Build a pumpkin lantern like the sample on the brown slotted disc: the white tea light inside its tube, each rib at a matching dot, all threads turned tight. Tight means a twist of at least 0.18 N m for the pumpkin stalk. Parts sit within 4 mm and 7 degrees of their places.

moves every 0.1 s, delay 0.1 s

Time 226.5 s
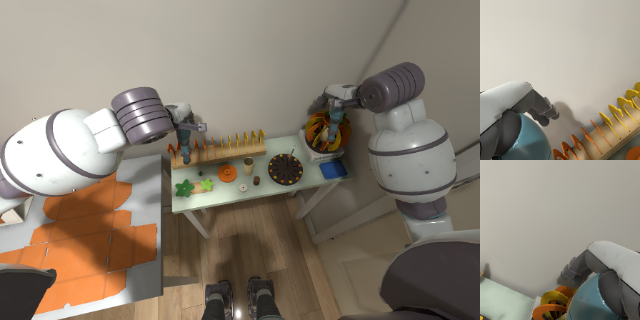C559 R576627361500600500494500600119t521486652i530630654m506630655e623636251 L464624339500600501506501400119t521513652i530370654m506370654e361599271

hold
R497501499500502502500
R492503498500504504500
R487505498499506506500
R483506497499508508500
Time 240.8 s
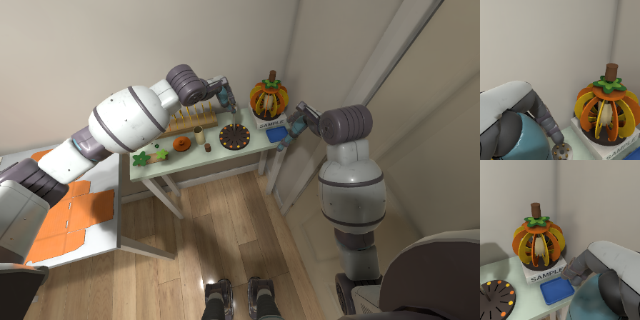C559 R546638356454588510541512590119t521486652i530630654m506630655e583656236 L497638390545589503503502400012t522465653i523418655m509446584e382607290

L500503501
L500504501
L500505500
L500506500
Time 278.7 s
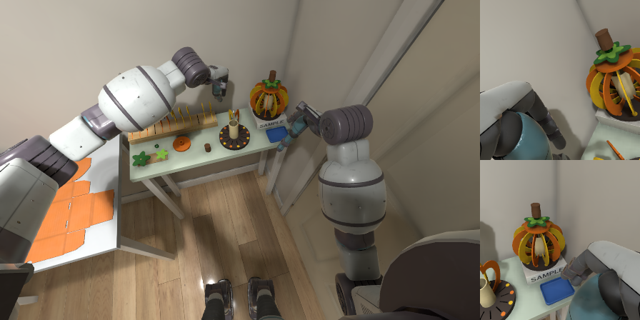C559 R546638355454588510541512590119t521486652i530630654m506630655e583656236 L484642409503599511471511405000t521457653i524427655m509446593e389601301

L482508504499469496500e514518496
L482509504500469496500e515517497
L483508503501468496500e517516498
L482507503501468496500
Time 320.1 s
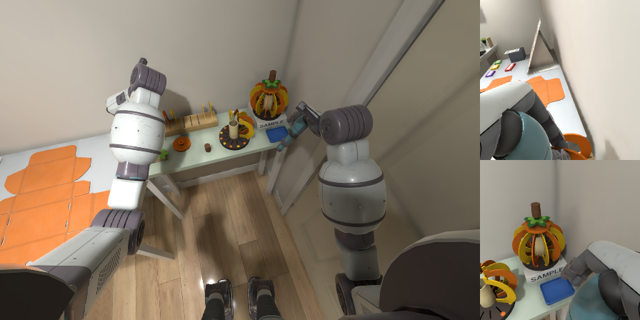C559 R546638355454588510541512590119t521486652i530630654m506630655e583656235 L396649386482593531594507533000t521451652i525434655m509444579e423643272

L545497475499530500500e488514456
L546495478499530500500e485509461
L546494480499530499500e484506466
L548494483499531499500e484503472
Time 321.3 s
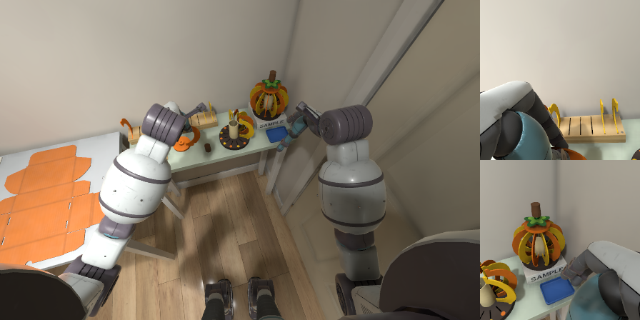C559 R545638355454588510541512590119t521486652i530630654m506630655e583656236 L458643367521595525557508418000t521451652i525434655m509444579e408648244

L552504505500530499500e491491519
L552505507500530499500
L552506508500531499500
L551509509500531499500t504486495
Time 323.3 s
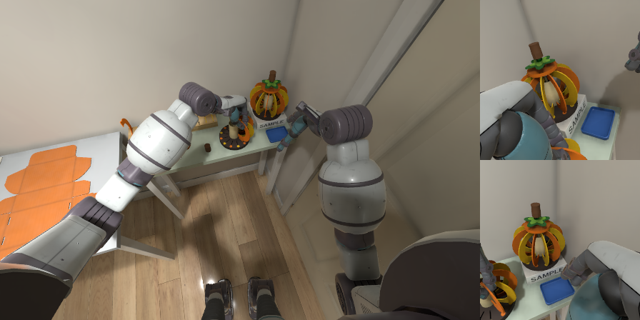C559 R546638356454588510541512590119t521486652i530630654m506630655e583656236 L507655381530595493451509413000t522451652i526434655m509444579e407635277

hold
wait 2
L500500501
hold
L500501501
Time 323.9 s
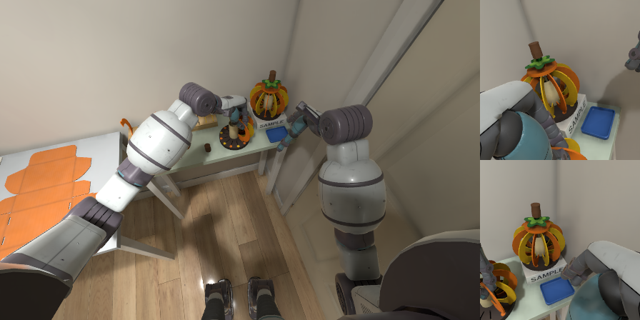C559 R545638356454588510541512590119t521486652i530630654m506630655e583656236 L507655381530595493451509413000t522451652i526434655m509444579e407635277

L500502500
L500504500
L500504501
L499505502499500499500
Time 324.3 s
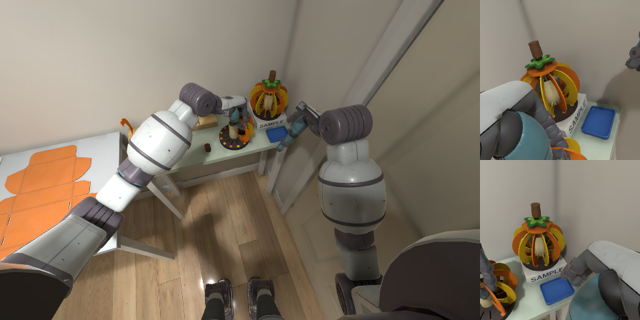C559 R545638356454588510541512590119t521486652i530630654m506630655e583656236 L507656381530595493451509413000t522451652i526434655m509444579e407635277

L498504502499500498500
L497505502498499498500
L497505502498499498500
L498504501498500498500
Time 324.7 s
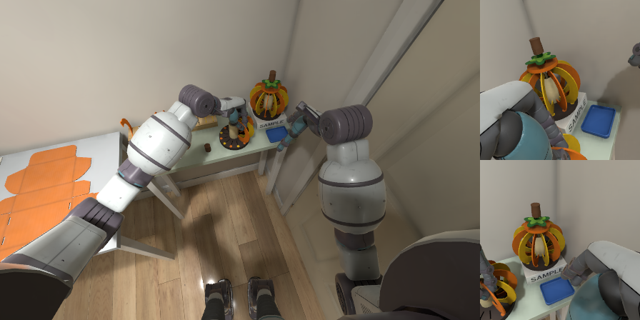C559 R545638356454588510541512590119t521486652i530630654m506630655e583656236 L506658382531595491451508413000t522451652i526434655m509444579e407635277

L499503500t504488496i502514494
L499502500t502495499i501506498
Lt500501500i500499500
hold
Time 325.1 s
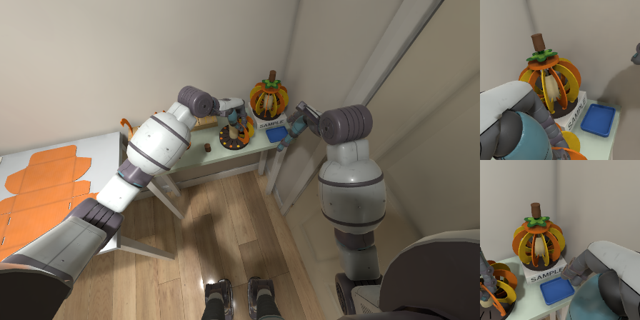C559 R545638356454588510541512590119t521486652i530630654m506630655e583656236 L506659382533594489451507413000t522452653i526434655m509444579e407635276

Li500499500
Lt500501500
Lt500502500i500498500
Lt500503500i499497500
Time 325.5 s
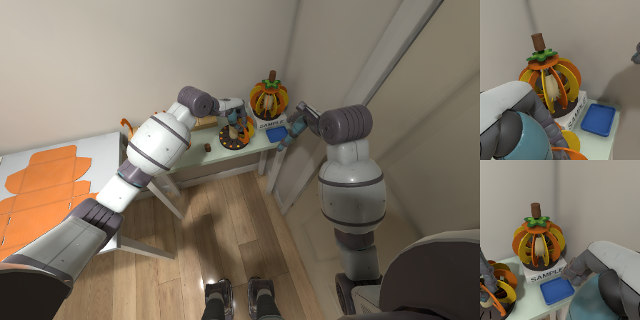C559 R545638356454588510541512590119t521486652i530630654m506630655e583656236 L506659382533594490451507413000t522453652i525432655m509444579e407635276

hold
Lt500502500i499497500m500501505
Lm500500505
Lm500501505
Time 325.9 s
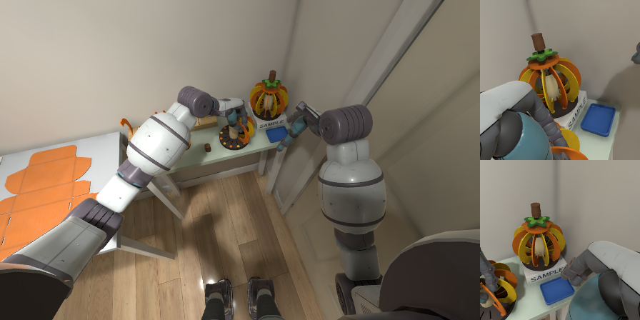C559 R545638356454588510541512590119t521486652i530630654m506630655e583656236 L506659382533594490451507413000t521456652i525429655m509444580e407635276

Li500499500m500503506
Lt500500501m500503506
Lm500500506
L500499500
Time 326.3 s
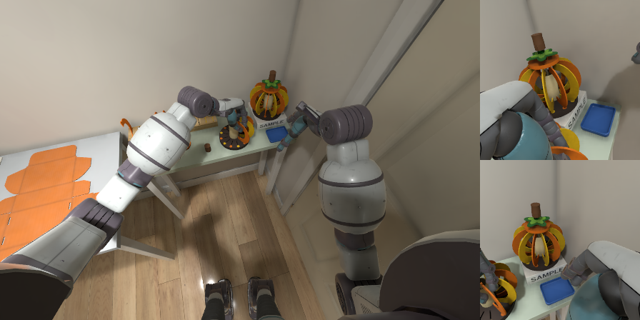C559 R545638356454588510541512590119t521486652i530630654m506630655e583656236 L506659382533594490451507413000t521456653i524427655m509447588e407635276

L501489498
L503476497
L501462497502502502500
L497456497503505504500t500501500m500500501
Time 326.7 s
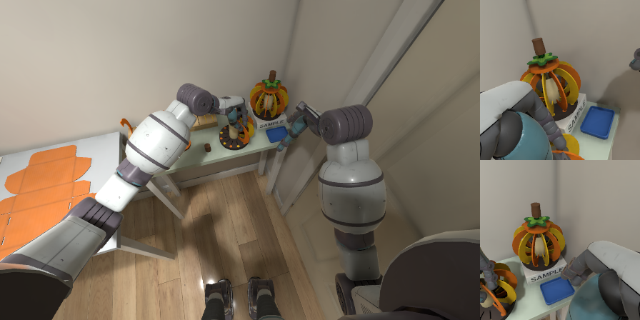C559 R546638356454588510541512590119t521486652i530630654m506630655e583656236 L506654381533594490451508413000t521456653i524427655m509446591e406634277

L484462500504507504500
L470475503504508504500m500500501
L454492507504508504500m500500501
L445502510505509505500
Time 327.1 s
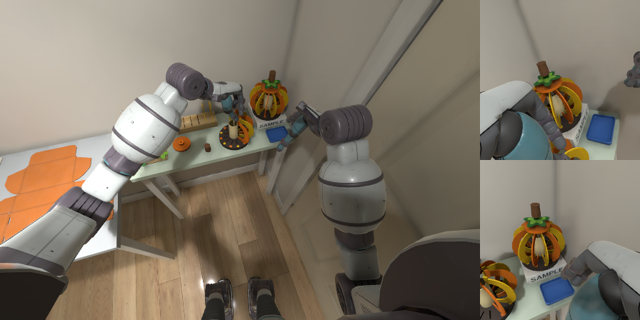C559 R545638356454588510541512590119t521486652i530630654m506630655e582656236 L500640381527596493444509418000t521457653i524427655m509446592e400628282

L440509511506509505500
L439507512506509504500
L439504511506509504500
L439501511506509505500
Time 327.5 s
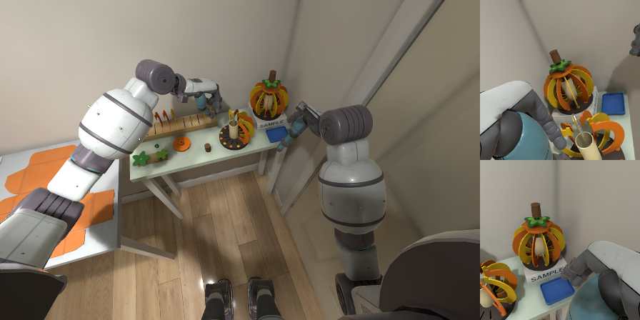C559 R546638356454588510541512590119t521486652i530630654m506630655e583656235 L476642386519598498433512427000t521457653i524427655m509446593e386621278

L439499511507509504500
L439498512507509504500
L439501511507509504500
L440502512507509504500
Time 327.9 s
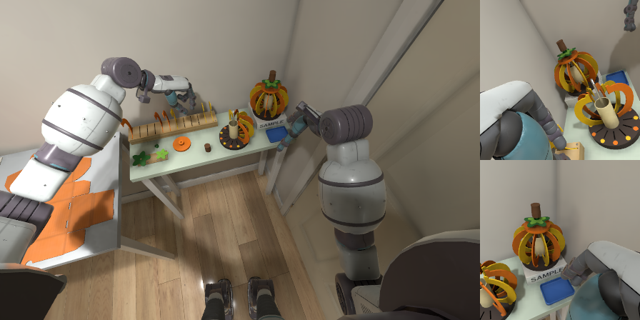C559 R546638356454588510541512590119t521486652i530630654m506630655e583656236 L450642391514599506423514438000t521457653i524427655m509446593e374614274

L441506513507509503500
L443509513507509503500
L451513512506508503500
L461515510505506502500
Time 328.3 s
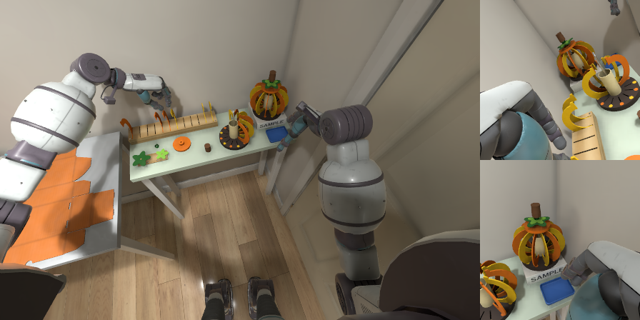C559 R546638356454588510541512590119t521486652i530630654m506630655e583656236 L425644396511598515415517450000t521457653i524427655m509446593e368609271

L475516507503504502500
L486515504502502501500
L495509502501501501500
hold
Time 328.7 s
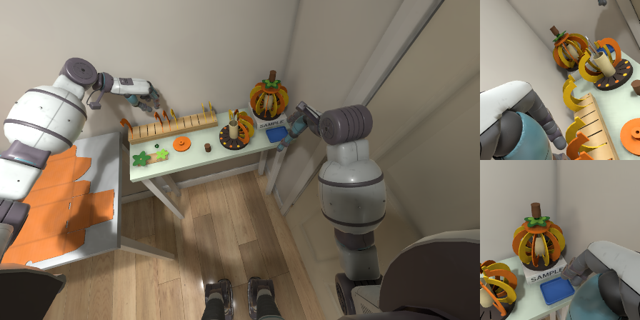C559 R546638356454588510541512590119t521486652i530630654m506630655e583656236 L413650400510598519412518457000t521457653i524427655m509446593e369609271

L501500500
hold
hold
L500505500
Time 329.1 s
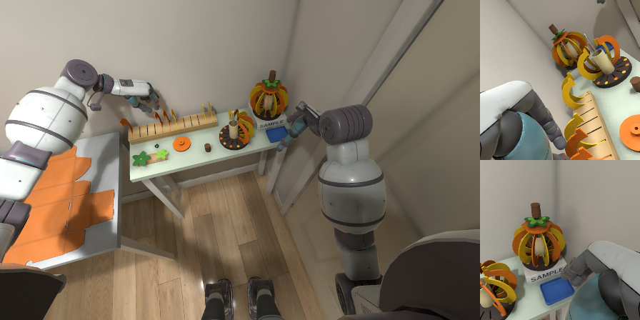C559 R545638356454588510541512590119t521486652i530630654m506630655e583656236 L413651400510598519411517457001t521457653i524427655m509446593e369609271

L501511500
L501515500
L500514500
L499511500
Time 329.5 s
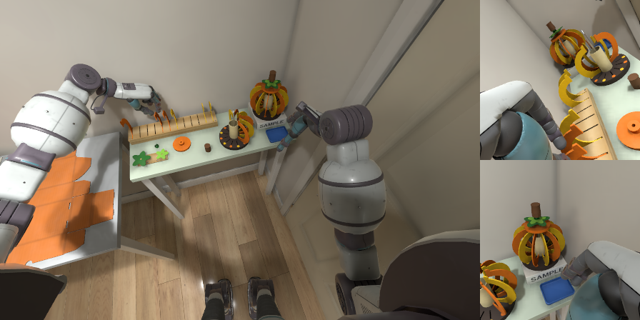C559 R545638356454588510541512590119t521486652i530630654m506630655e583656236 L413655400510598519411517457001t521457653i524427655m509446593e370611271

L500508500
hold
L500501500
Lt500498500i500501500
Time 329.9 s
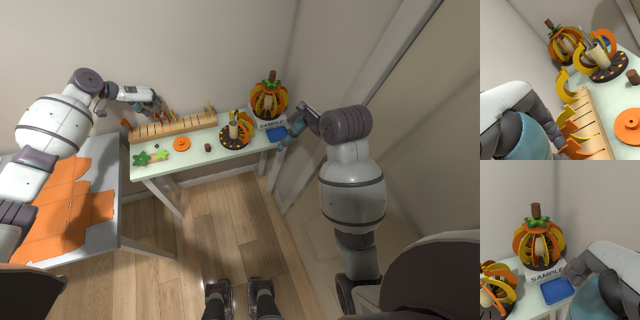C559 R545638356454588510541512590119t521486652i530630654m506630655e583656236 L413658400510598519411517457001t521457653i524427655m509446593e371612271

Lt500495500i500505500
Lt500494500
Lt500494500i500506500
hold
L500495500t500495498i501507498m500500499
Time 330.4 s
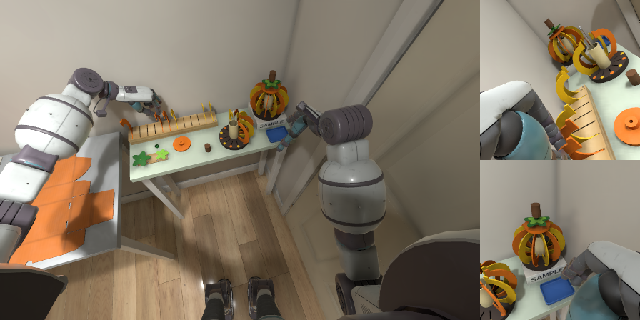C559 R545638356454588510541512590119t521486652i530630654m506630655e583656236 L413658400510598519411517457000t521452654i524431656m509446593e371612271

L500490500t501488495i502513494m500500496
L500483500t502483493i503517492
L500479500i503516493m500500496
L500481500t502483494m500500496
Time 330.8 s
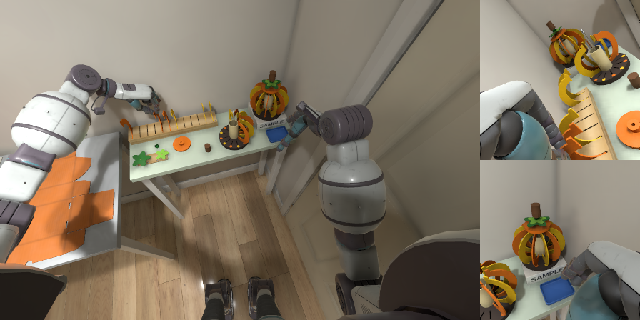C559 R546638356454588510541512590119t521486652i530630654m506630655e583656236 L413654400509598519411517457000t521451653i525433654m509446590e370611271

L500487500m500500496
L500494500m500500496
hold
Lt503484494m500500496
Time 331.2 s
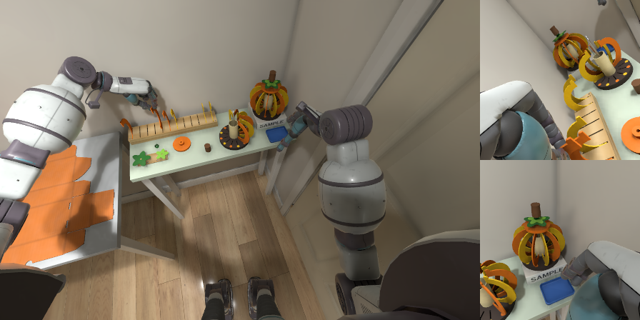C559 R545638356454588510541512590119t521486652i530630654m506630655e583656236 L413648400509598519411517457000t521450653i525433654m509445585e368609272

hold
L500500499m500500496
L501499488500498500500
L502498474500495500500m500499498
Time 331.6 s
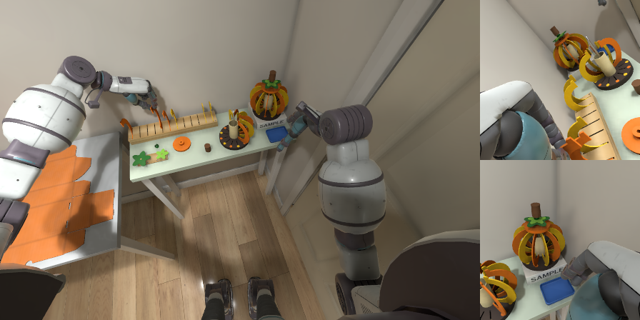C559 R545638356454588510541512590119t521486652i530630654m506630655e583656236 L413648400510598519411517457000t521450653i525433654m509445581e368609272

L513498462500493500500
L528497458499491500500
L547499468499489499500
L559500483499489499500
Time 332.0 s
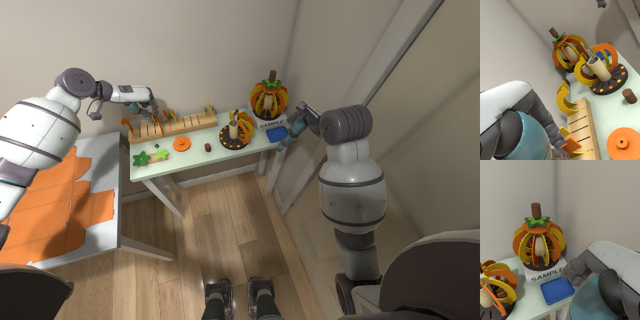C559 R546638356454588510541512590119t521486652i530630654m506630655e583656236 L419647387507598520416517448000t521450653i525433654m509445579e362610258

L567503497499489499500
L567503506499489500500
L567503511499489500500
L565502515499488499500
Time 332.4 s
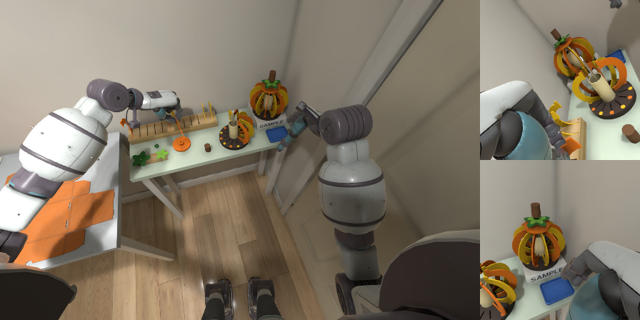C559 R545638356454588510541512590119t521486652i530630654m506630655e583656236 L444648383505598519426516435000t521450653i525433654m509444579e369617259

L563503520499488499500
L561505524499489500500
L552505529499490500500
L542505532500490500500
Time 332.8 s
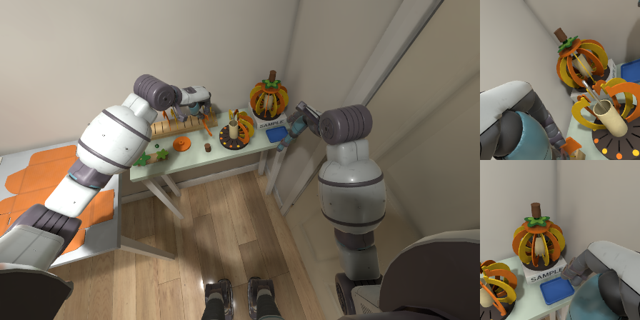C559 R545638356454588510541511590119t521486652i530630654m506630655e583656236 L470649391503598518438515423000t521450653i525433654m509444579e389627272

L527504529500493500500
L516504522500496500500
L509504511
L509504498
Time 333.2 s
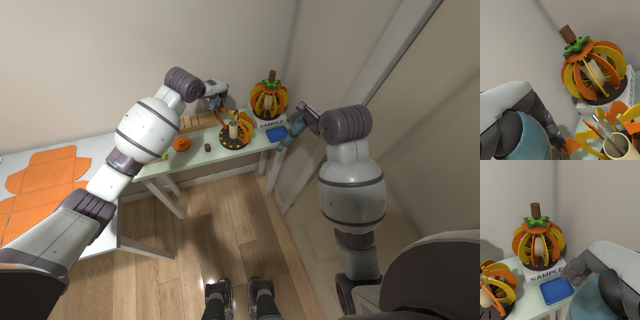C559 R545638356454588510541512590119t521486652i530630654m506630655e583656236 L483651402501599516446515417000t521450653i525433654m509444579e404630282

L507504493
L503504496
L501505499
L500505499
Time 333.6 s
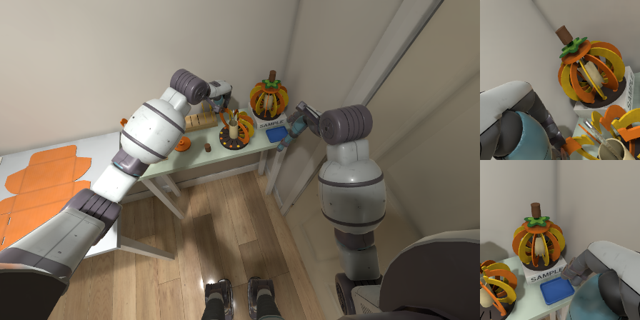C559 R545638356454588510541512590119t521486652i530630654m506630655e583656236 L486653401501599517446515417000t521450653i525433654m509444579e406632282

L500504499
hold
L500501500
hold
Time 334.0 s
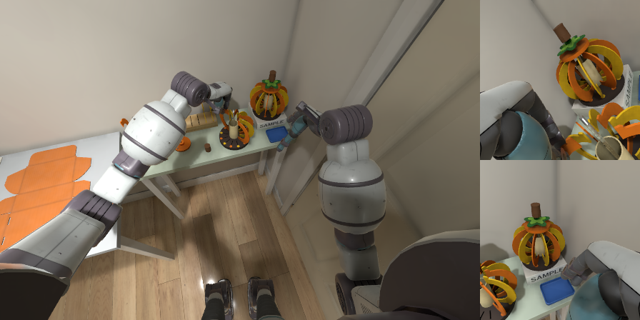C559 R546638356454588510541512590119t521486652i530630654m506630655e583656236 L487654401501599517446515417000t521450653i525433654m509444579e406632281

hold
hold
hold
L499501501
L499501502t504484494
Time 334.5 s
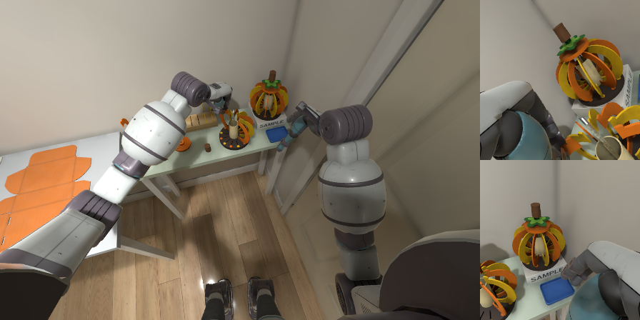C559 R545638356454588510541512590119t521486652i530630654m506630655e583656236 L487654401501599517446515417000t521450653i525433654m509444579e406632281

L499502501
L500502500
L500504500
L501504500501500501500
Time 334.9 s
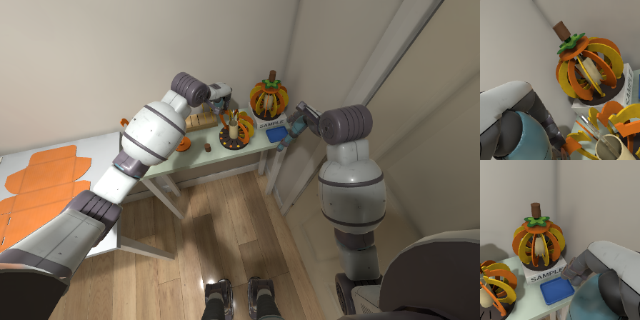C559 R545638356454588510541512590119t521486652i530630654m506630655e583656236 L486655401501599517446515417000t522450653i525433654m509444579e406632281

L502505498502499502500
L503505497502499502500
L503504496502499502500
L503503496503498503500
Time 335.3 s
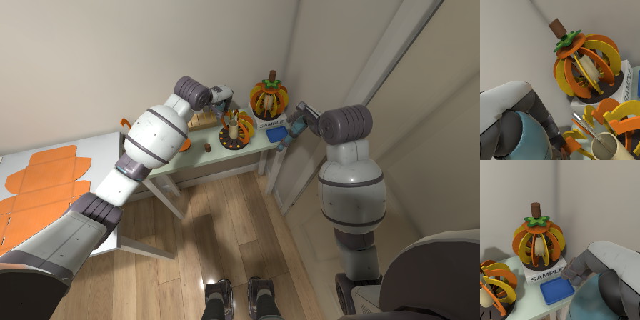C559 R545638356454588510541512590119t521486652i530630654m506630655e583656236 L487657401499598519447516417000t522450653i525433654m509444579e407633280

L502504497
L500504498t503488496i502512496
L499502500t501496499i501504499
Lt500501500i500500499
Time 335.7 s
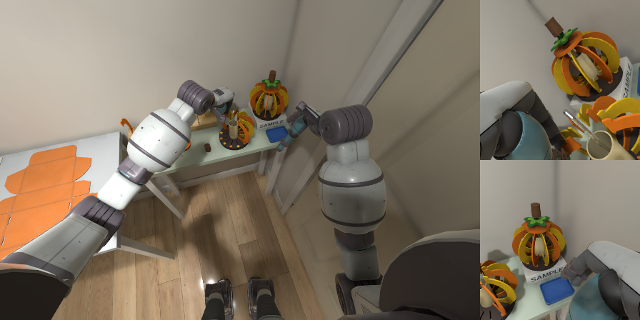C559 R545638356454588510541512590119t521486652i530630654m506630655e583656236 L487658400496598521448516416000t522450653i525433655m509444579e408635278

Li500500499
Lt500501500i500499500
Li500499500
Lt500503500i499497500
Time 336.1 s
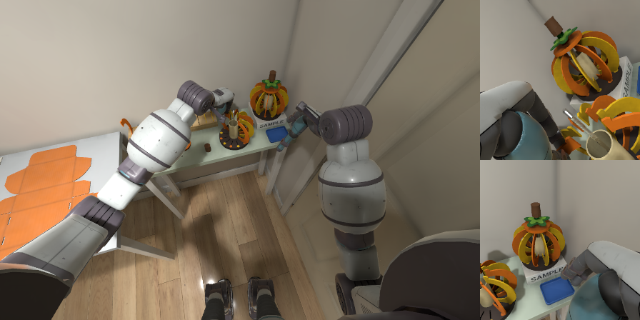C559 R545638356454588510541512590119t521486652i530630654m506630655e583656236 L487659400496598521448516416000t521452653i525431655m509444579e408635278

hold
hold
Lt500502500m500500502
Li500499500m500501509
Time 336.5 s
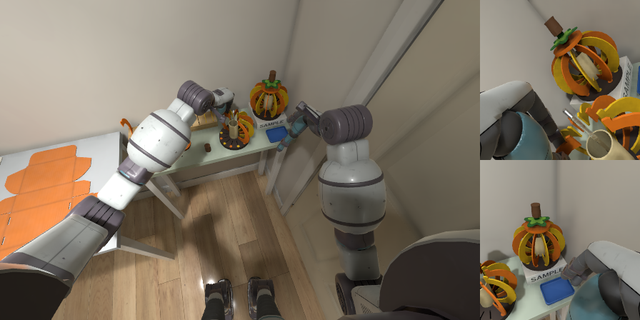C559 R545638356454588510541512590119t521486652i530630654m506630655e583656236 L487659400496598521448516416000t521455653i524429654m509444579e408635278

Lm500501506
Lt500501500m500503507
Li500499500m500502505
hold
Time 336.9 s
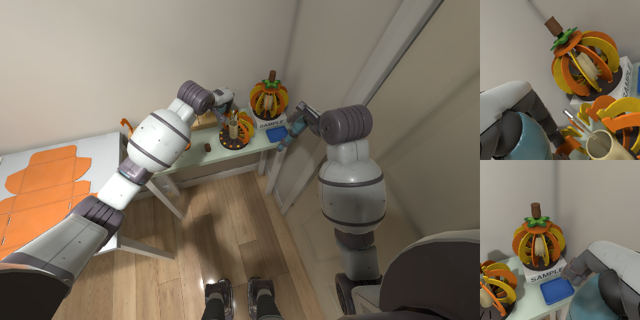C559 R545638356454588510541512590119t521486652i530630654m506630655e583656236 L487659400496598521448516416000t521456653i524428654m509447587e408635278

L500498500m500500503
L499487501m500499502
L495475504500502500500
L486470509500510500500m500499502
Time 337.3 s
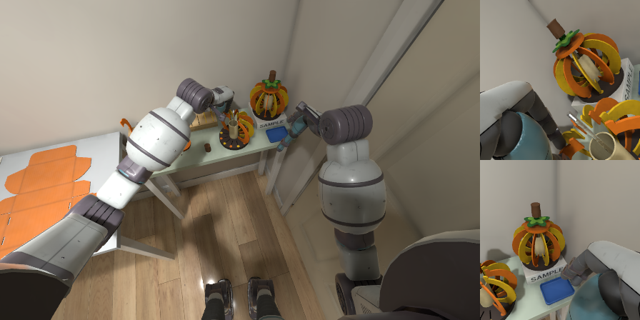C559 R545638356454588510541512590119t521486652i530630654m506630655e583656236 L487655400496598521448516416000t521457653i524427654m509447591e407634278

L474474514499519499500m500499502
L460482521499525499500
L451491525499527498500
L453501524500525498500
